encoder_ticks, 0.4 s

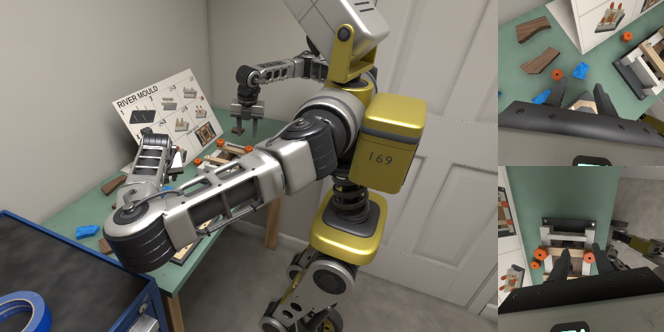R joints 81 46 -84 119 -99 96 141, 382 -172 120, 4 -8 -100, -93 -36 -1, 42. L joints 69 62 -80 116 -110 52 13, 468 172 103, 41 -40 -82, -69 -72 1, 50. Torso joints 456. Base. Camera -71 671 614, 39 -74 -55, -88 -48 2
2971,2576,1092,3401,922,3140,3652,42,2833,2754,1136,3372,799,2641,2198,50,456,0,0,2048

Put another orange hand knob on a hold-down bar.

3037,2656,1076,3363,819,3150,3253,42,2795,2680,1129,3222,736,2611,2246,46,456,0,0,2048
